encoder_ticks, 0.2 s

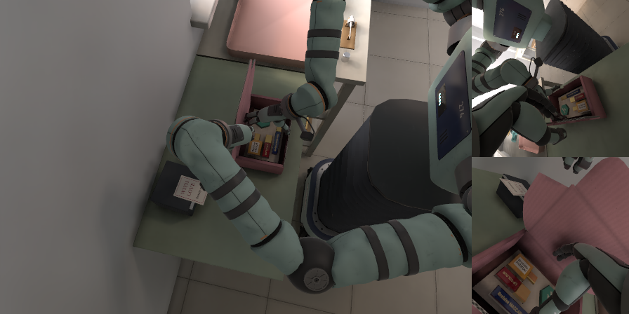R joints 116 28 -110 109 77 -77 142, 483 17 92, 0 0 -100, 100 0 0, 81, tips 14 -20 98, 18 97 100, 3 97 101. L joints 77 43 -35 75 151 -127 -59, 553 128 220, 26 -26 -93, 82 57 7, 30, tips 13 -18 105, 18 -61 105, 4 -61 105. Torso joints 187. Base. Camera 480 389 819, 9 -35 -93, -98 -21 -2
3371,2371,791,3288,2928,1175,3661,81,14,-20,98,18,97,100,3,97,101,2922,2542,1646,2904,3770,607,1374,30,13,-18,105,18,-61,105,4,-61,105,187,0,0,2048

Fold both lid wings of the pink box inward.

3372,2371,791,3288,2930,1174,3661,81,15,-21,97,18,96,100,3,98,100,2906,2531,1649,2902,3755,608,1352,30,13,-18,105,18,-60,105,4,-61,105,187,0,0,2048
